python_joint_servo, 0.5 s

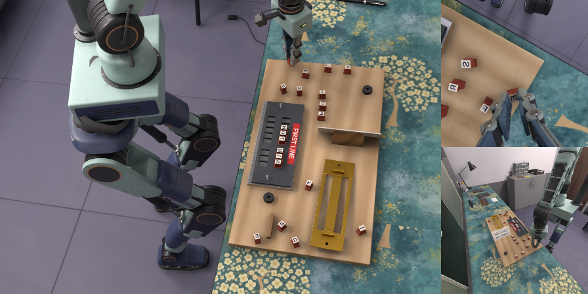R joints -19 32 -7 120 8 28 -23, 433 97 64, 0 1 -100, -49 87 0, 13. Torso joints 324. Camera 319 -952 1270, -6 54 -84, 99 -5 -11
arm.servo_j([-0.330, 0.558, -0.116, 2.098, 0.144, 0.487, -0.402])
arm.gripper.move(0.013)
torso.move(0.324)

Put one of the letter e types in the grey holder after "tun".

arm.servo_j([-0.119, 0.395, -0.068, 2.177, 0.049, 0.564, -0.787])
arm.gripper.move(0.009)
